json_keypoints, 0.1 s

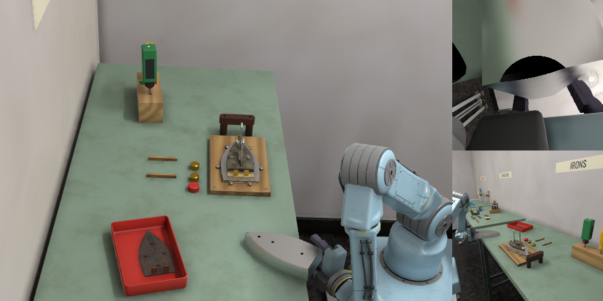R 357 136 -3, 51 -86 0, 0 0 100, 49. Base. Camera 665 1418 1165, -5 -83 -56, -100 2 6
{"arm": {"points": [296.7, 239.4, -3.6, 357.4, 135.8, -37.8, 357.3, 136.0, 31.6]}, "base": [0.0, 0.0, 0.000]}

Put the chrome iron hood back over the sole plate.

{"arm": {"points": [298.7, 235.6, -0.4, 359.5, 132.0, -34.7, 359.4, 132.2, 34.8]}, "base": [0.0, -0.1, 0.000]}
